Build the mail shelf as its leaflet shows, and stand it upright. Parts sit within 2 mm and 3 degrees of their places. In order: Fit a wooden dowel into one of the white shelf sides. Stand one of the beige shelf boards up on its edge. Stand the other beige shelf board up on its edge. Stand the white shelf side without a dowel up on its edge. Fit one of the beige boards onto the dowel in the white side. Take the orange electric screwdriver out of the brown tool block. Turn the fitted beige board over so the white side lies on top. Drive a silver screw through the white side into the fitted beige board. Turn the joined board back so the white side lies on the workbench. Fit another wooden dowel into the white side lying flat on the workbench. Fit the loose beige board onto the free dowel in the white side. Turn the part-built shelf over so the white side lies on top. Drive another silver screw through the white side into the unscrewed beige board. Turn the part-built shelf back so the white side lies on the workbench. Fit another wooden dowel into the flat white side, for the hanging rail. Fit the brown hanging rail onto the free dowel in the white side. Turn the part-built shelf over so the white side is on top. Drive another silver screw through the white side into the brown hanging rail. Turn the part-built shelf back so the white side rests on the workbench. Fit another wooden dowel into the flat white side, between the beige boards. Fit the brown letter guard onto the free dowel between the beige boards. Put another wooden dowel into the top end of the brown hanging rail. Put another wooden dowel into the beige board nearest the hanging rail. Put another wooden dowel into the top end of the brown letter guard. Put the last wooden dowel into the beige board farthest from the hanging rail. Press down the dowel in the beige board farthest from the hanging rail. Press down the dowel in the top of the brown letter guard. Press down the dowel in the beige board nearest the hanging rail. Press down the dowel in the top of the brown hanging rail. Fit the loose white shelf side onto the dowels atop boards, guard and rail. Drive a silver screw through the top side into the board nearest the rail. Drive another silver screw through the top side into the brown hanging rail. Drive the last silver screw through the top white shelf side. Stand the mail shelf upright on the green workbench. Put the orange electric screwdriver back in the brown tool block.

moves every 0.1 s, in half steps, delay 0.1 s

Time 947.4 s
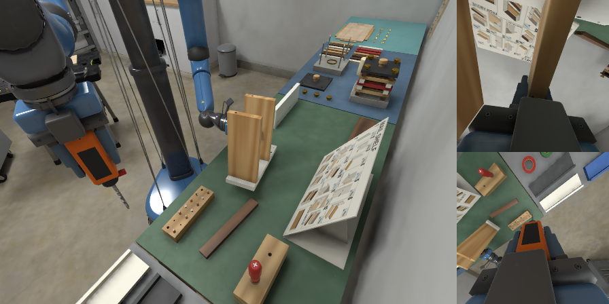C545 R442574318501600500412500452046e405537386 L524647422590499457543516589022e462608516

L500532507513500494500
L500528504501500498500
L499514502497500501500
hold
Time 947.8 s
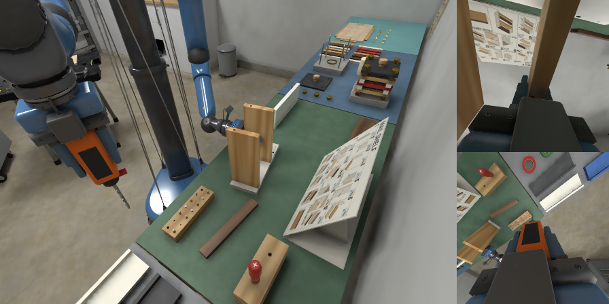C545 R442574318501600500412500452046e405537386 L525655423590499456544500590022e462609513

hold
L497498501
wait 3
R496496502
hold
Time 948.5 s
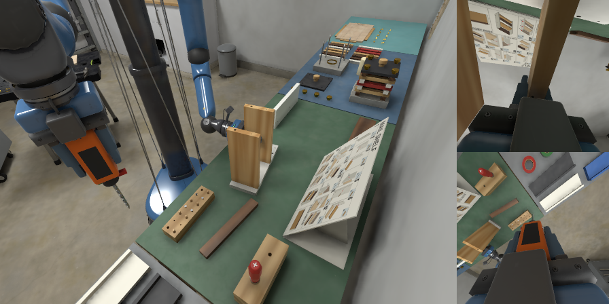C545 R442574318501600500412500452046e405537386 L525656423590500457543500590022e462609512

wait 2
L500496500
L500496500499500497518
L499494502499500497500
hold
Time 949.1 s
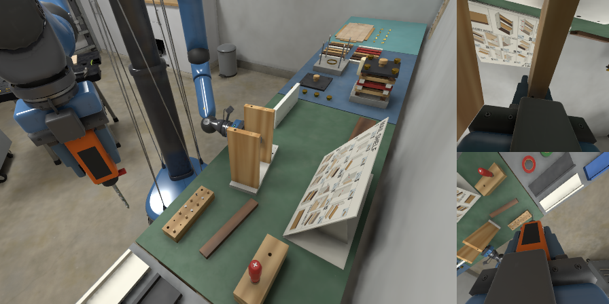C545 R442574318501600500412500452046e405538386 L525656423590500456544500590022e462609512

hold
hold
hold
hold
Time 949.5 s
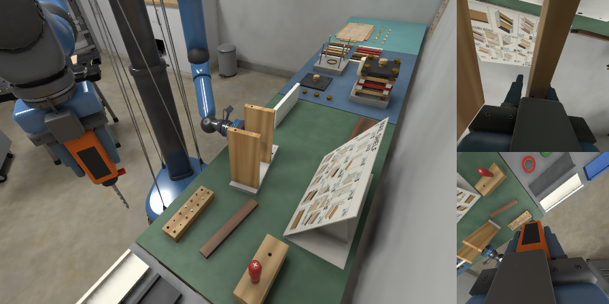C545 R442574318501600500412500452046e405538386 L525655423590499456544500590040e462609512

hold
R500496500 L500500500
L496500502
L473500514
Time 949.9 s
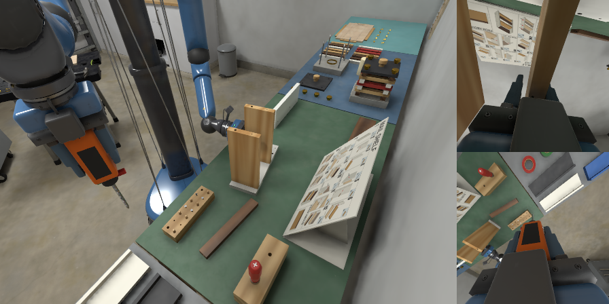C545 R442574318501600500412500452046e405538386 L525655423590499456544500590040e462609512

L451500525
L450500526
L456500523
L460500521
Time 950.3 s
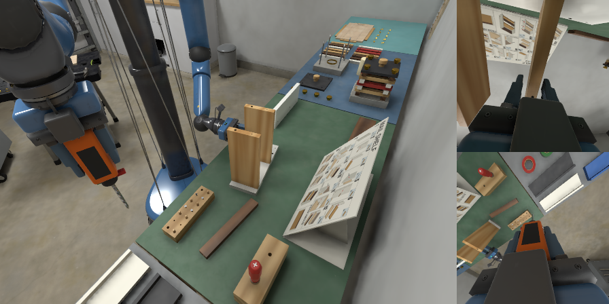C545 R442574318501600500412500452046e405537386 L515656428590499456544500590040e464608516

L463500516499500502500
L470504512497496510500
L477508507492492518500
L482512499491490523500
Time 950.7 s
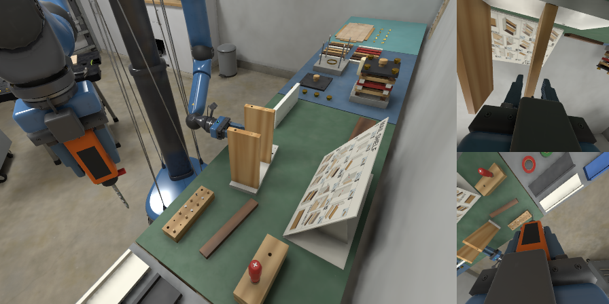C545 R442574318501600500412500452046e405537386 L508656431591503458542504591040e467608519

L486518492492490525500
L488520488491492527500
L485522486491492527480
L479528481489490531500
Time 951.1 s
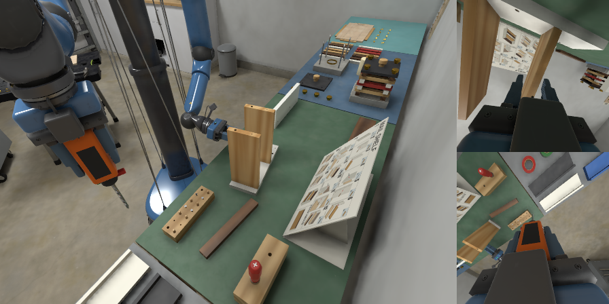C545 R442574318501600500412500452046e405537386 L505661429591518464533518593040e467608517

L476534474488488537500
L473538470487488541500
L469540466486486543500
L463542460485482549500
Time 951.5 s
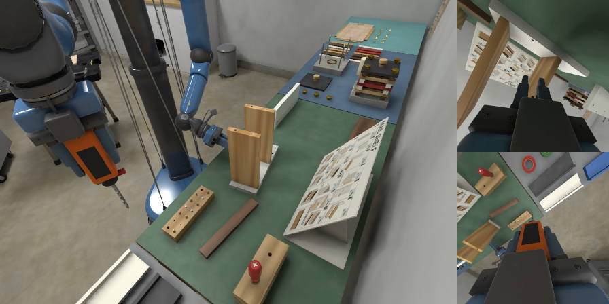C545 R442574318501600500412500452046e405537386 L499669423586541469517534593020e466609511

L459542455484480555500
L459536455483478557500
L459528455483478557500
L459520455483478557500
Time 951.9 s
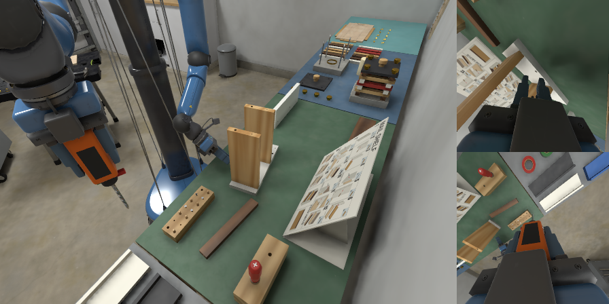C545 R442574318501600500412500452046e405537386 L490677413567570475485546587020e464609503

L461514459483476557500
L460504458483476557500
L460496458483478557500
L460488453483480557500
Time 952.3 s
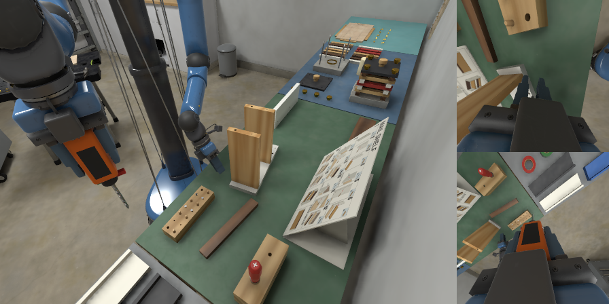C545 R442574318501600500412500452046e405537386 L482680404541588475454544577020e463609497

L461484452483482557500
L463478448480480558500
L467474446478480557500
L475476444478478554500
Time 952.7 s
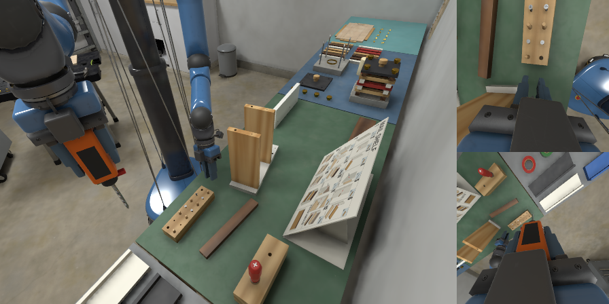C545 R442574318501600500412500452046e405537386 L474677393505594465427527562020e465609492

L482480439480476551500
L493492449486478540500
L499498462491482527500
L501500482496490514500
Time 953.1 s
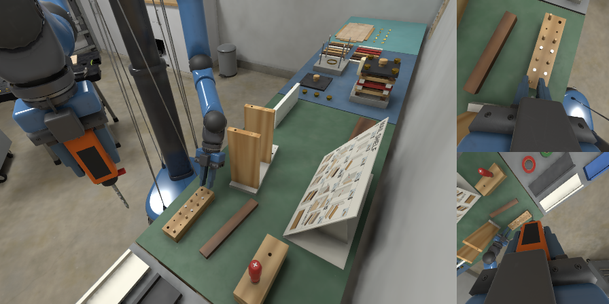C545 R442574318501600500412500452046e405537386 L470673379478583450410503544020e467608486

hold
hold
hold
hold
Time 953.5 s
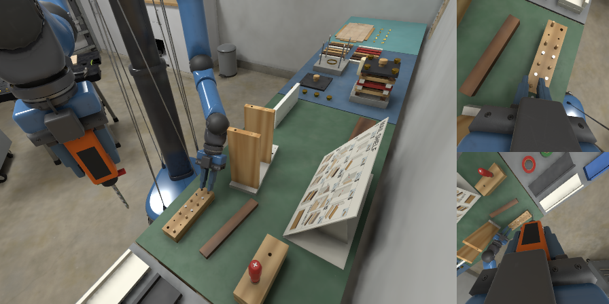C545 R442574318501600500412500452046e405537386 L470673378476582448409499542020e468607484

hold
L499502502
hold
hold
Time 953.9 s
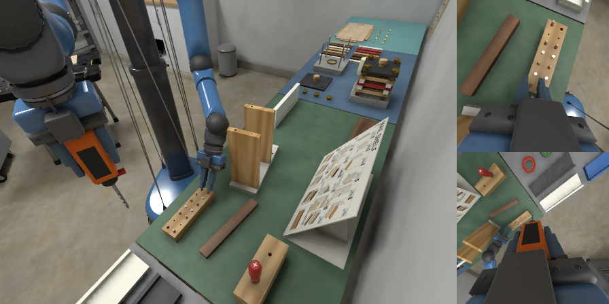C545 R442574318501600500412500452046e405537386 L470673378476582448409500542020e468607485

L499498502
hold
L499500502
L498514499498500499500
L498530499
L500530500
L500522500
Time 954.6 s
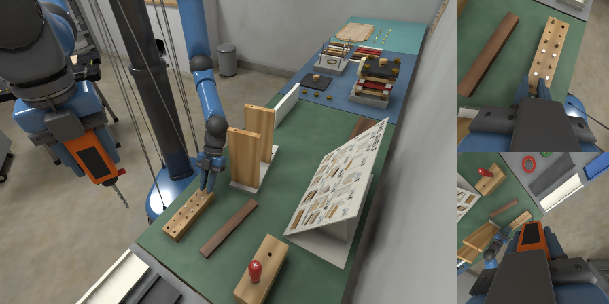C545 R442574318501600500412500452046e405537386 L470676378476582448409500542020e468607484

L500510500
hold
L499498502
L499498502500500500480
hold
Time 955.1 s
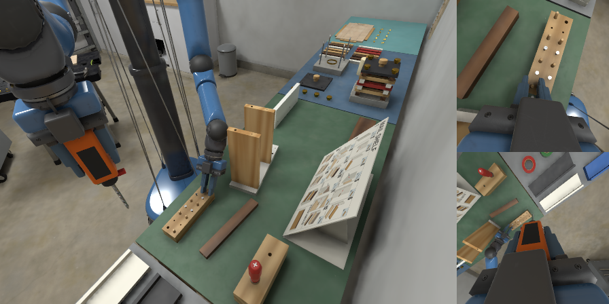C545 R442574318501600500412500452046e405537386 L470680378476582448409500542020e468607483

hold
hold
hold
hold
hold
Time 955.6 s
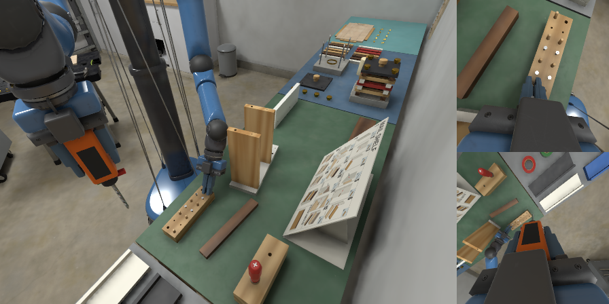C545 R442574318501600500412500452046e405537386 L470680378476582448409500542007e468607483

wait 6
L500498500
hold
hold
hold
L499478502
L499458506
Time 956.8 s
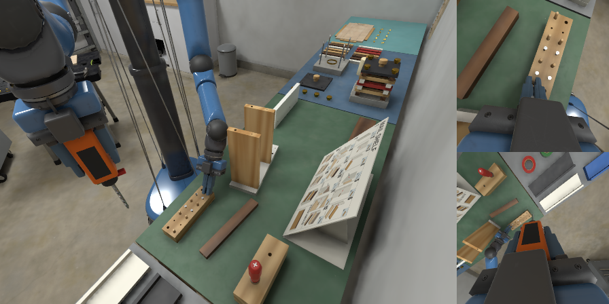C545 R442574318501600500412500452046e405537386 L470679378476582448409500542006e468607483

L491454523505498496500
L485464545510492492500
L490488577514484492500
L498514606517476494500
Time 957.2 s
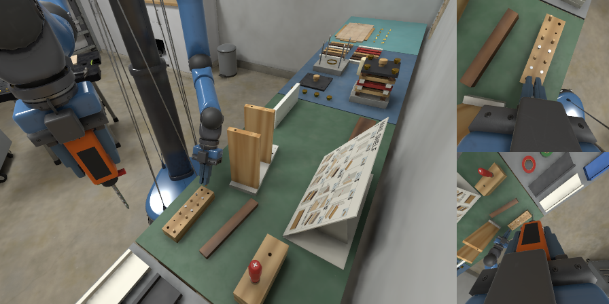C545 R442574318501600500412500452046e405537386 L468671384482585451407502537006e466608490

L513524616518472497500
L527526616522472499500
L537526612523470500500
L544524611523470500500
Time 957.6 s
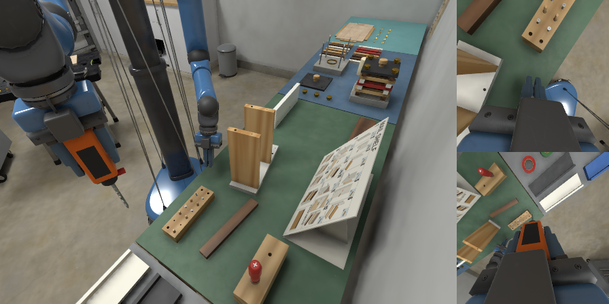C545 R442574318501600500412500452046e405537386 L472676410493592462402500517006e463609508

L550520608525470501500
L557514605526470503500
L568508598525472505500
L577504587521474508500
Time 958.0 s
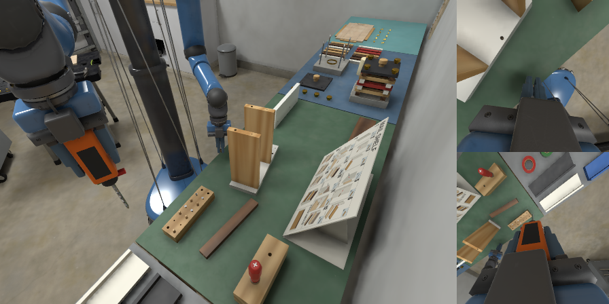C545 R442574318501600500412500452046e405537386 L484680434498598479400496494006e458607519

L579502563514480508500
L580498537506488506500
L581494515498494503500
L582494499492498502500
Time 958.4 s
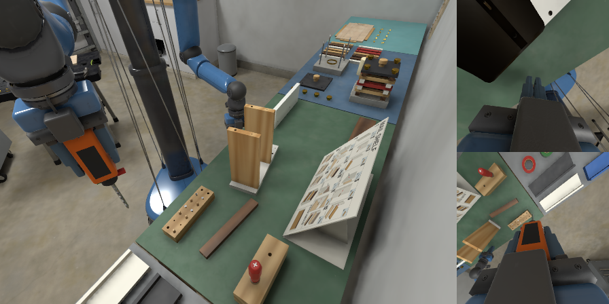C545 R442574318501600500412500452046e405537386 L501679446494599486402492480006e453608515

L580494489485498498500
L580494482480498495500
L580494475476498490500
L577494467473496487500
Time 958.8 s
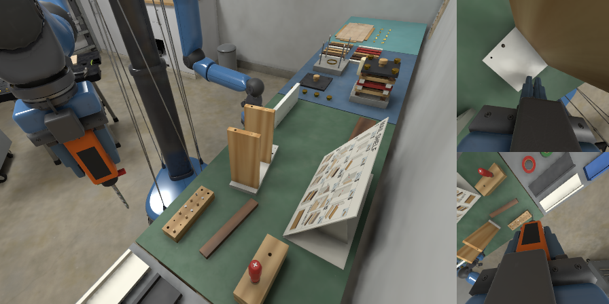C545 R442574318501600500412500452046e405537386 L519678443496596473402491480006e458609507

L573494459469492482500
L567494453467490481500
L554494455469488482500
L536496466476486486500
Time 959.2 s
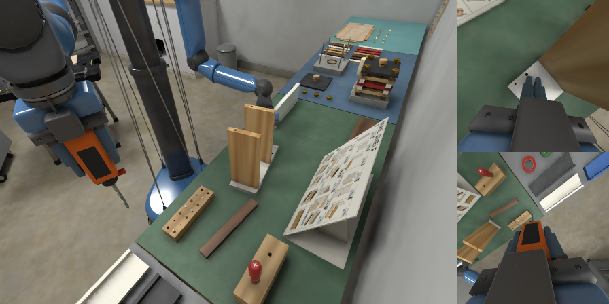C545 R442574318501600500412500452046e405537386 L535677433510587452403498476006e462609503

L517496482486492492500
L505498496495498497500
hold
hold
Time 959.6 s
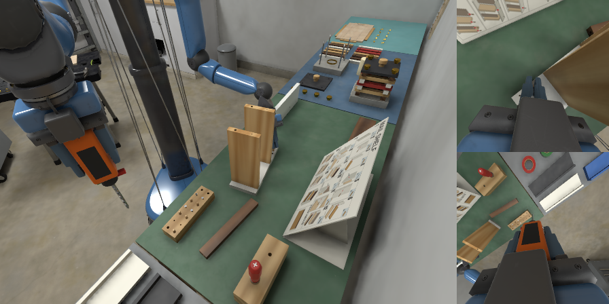C545 R442574318501600500412500452046e405537386 L538677430517582445404500471006e463609503

L497510501
L496522500499498502500
L497524501
L499518502
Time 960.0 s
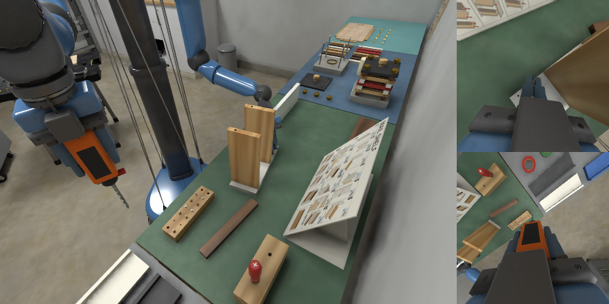C545 R442574318501600500412500452046e405537386 L538680430517582445405500470006e463609503

hold
L500502500
hold
hold
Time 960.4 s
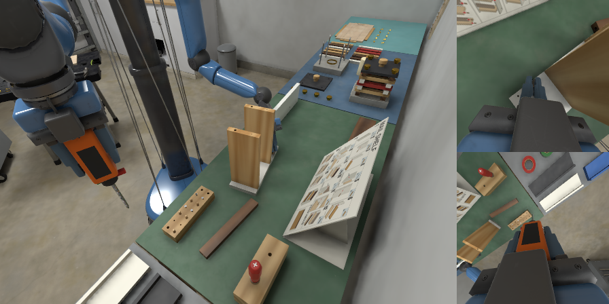C545 R442574318501600500412500452046e405537386 L538682430517582445405499470006e464609502

L500500500
hold
L500502500
L500510500
L500518500
L500522500
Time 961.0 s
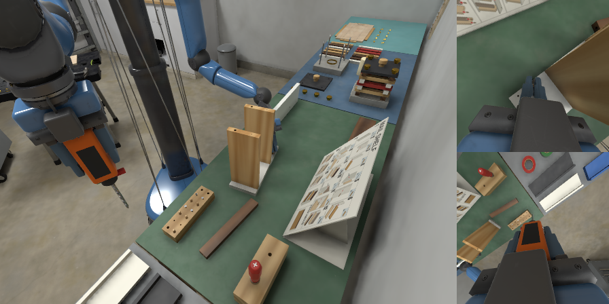C545 R441574318501600500412500452046e405537386 L538683430517582445405500470006e464609502

L500526500
L500524500
hold
hold
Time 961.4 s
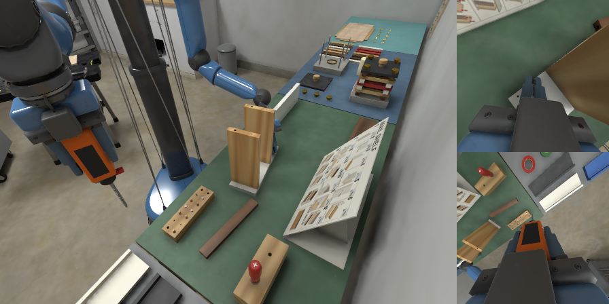C545 R441574319501600500412501452046e405537386 L538684430518581444405500470006e464609502

L498510499502500501500
L498500499500500500514
L498498499
hold
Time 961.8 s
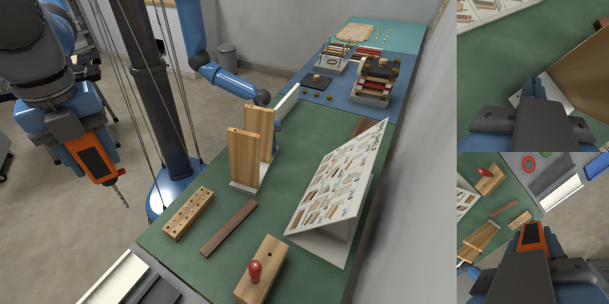C545 R442574318501600500412500452046e405538386 L538684430517581444405500470006e464609502

hold
hold
hold
hold
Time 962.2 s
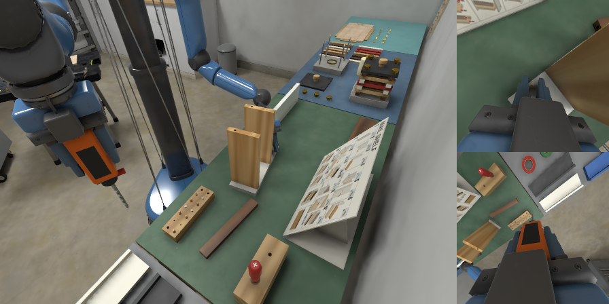C545 R441574318501600500412500452046e405537386 L538684430518581444405500470020e464609502

hold
hold
hold
R490526506497502498500 L503466502499496502500
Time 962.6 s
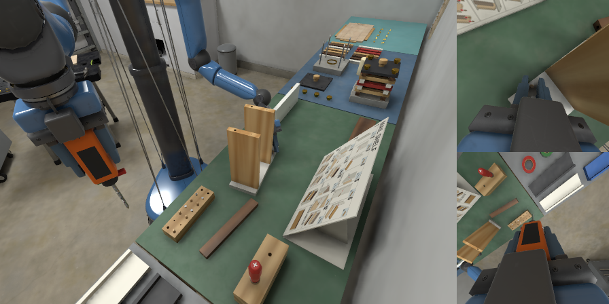C545 R442574318501600500412500452046e405537386 L538684430517581444405500470020e464609502

R482558510493504496500 L513434498500490504500
R471580518493504496500 L537424489503472515500
R463588527493504496500 L560422480503452527500
R458592536495506497500 L574422476505442531500
